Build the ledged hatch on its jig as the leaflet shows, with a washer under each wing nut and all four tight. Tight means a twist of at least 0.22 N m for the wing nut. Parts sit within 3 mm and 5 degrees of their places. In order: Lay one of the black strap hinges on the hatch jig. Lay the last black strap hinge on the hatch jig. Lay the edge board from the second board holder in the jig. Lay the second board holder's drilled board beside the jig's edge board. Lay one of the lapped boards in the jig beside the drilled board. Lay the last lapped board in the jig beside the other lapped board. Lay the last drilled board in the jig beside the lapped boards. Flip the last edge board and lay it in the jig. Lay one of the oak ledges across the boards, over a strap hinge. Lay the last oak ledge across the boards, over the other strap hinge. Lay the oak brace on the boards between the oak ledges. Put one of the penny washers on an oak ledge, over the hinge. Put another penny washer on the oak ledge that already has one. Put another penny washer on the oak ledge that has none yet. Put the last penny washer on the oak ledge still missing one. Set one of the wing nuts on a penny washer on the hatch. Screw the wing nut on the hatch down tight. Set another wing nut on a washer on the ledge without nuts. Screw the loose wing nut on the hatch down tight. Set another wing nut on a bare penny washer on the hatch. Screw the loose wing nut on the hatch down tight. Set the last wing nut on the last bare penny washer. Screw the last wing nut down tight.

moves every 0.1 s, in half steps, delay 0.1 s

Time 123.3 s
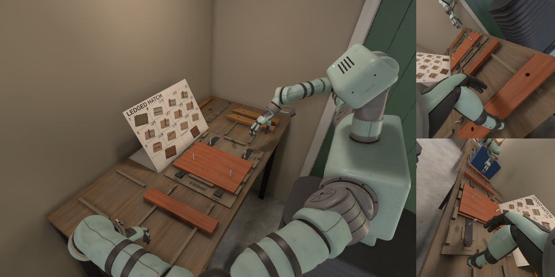C537 R564651457493600497411493456064t512501604i518577605m503578605e657602491 L452662325494599490451488414071t513502604i517419606m503419605e507614282

R549486513503518492500
R525492507501508494500
R510496503
R504498501500500500500
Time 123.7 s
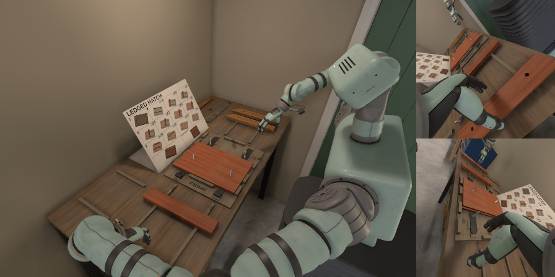C537 R575648460499600500405500469064t512501604i518577605m503578605e665582484 L452662325494599490451488414071t513502604i517419606m503419605e507614282

R504498501
hold
hold
hold
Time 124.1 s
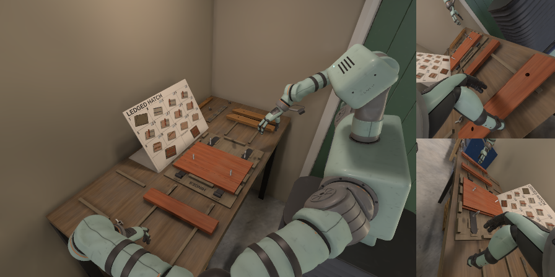C537 R575648460500600500405500469064t512501604i518577605m503578605e665581484 L452662325494599490451488414071t513502604i517419606m503419605e507614282

L502514500
L504530503
L504534501
L502530498
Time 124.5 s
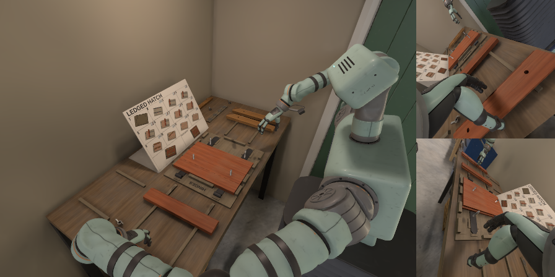C537 R575648460500600500405500469064t512501604i518577605m503578605e665581484 L452666325494599490451488414071t513502604i517419606m503419605e507616282

L502526500
L502520500498502502500
L502510498
L502502498500500500500
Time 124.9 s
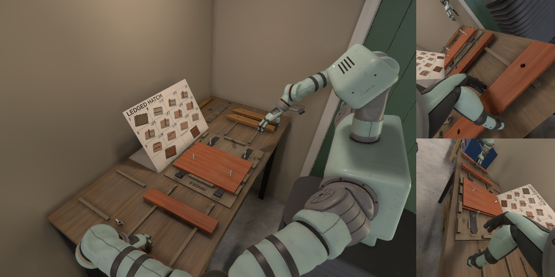C537 R575648460500600500405500469064t512501604i518577605m503578605e665581484 L452673325494599489450487414071t513502604i517419606m503419605e507619283

hold
L504496501t500496500i500501500m501503500
Lt500494500i500503500m501505500
hold
